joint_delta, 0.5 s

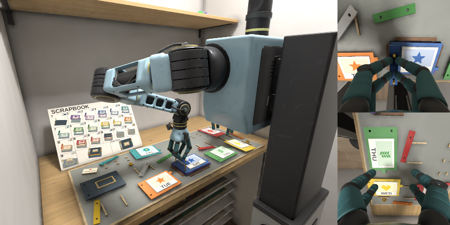R joints 92 71 -119 134 -110 70 -116, 326 -241 128, 0 0 -100, 100 3 0, 72, tips 19 -44 131, 19 44 131, -19 44 131, -19 -44 131. L joints 80 29 -114 120 -113 70 8, 311 63 81, 0 0 -100, 1 -100 0, 3, tips 19 10 129, 19 -9 130, -19 -9 130, -19 10 130. Torso joints 762. Base. Camera -256 520 501, 78 -55 -29, -58 -81 -1

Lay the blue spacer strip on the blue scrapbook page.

R500500500500500500500501t500500501i500500500m500500500r500500500 L483492490482482488500497t500481489i500530480m500530480r500470480 B500500500
